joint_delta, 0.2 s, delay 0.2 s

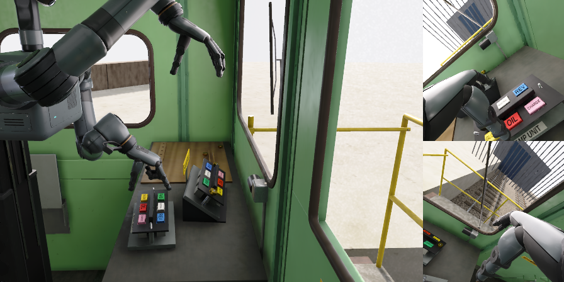R joints 80 65 -35 95 -108 99 -139, 562 -152 519, 0 0 -100, 100 0 0, 96, tips 17 -13 122, 29 106 123, 6 107 125, -18 107 121. L joints 6 -1 -61 112 -33 -98 62, 406 -67 145, 5 -1 -100, -99 -13 -5, 70, tips 16 13 122, 29 -105 124, 6 -43 76, -13 -40 67. Torso joints 777. Base. Camera 655 -1095 639, -5 95 -31, 100 6 1

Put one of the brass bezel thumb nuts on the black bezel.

R500499500500500500500500 L504501514532504479473487t500488502i499509501m500500499r500500500
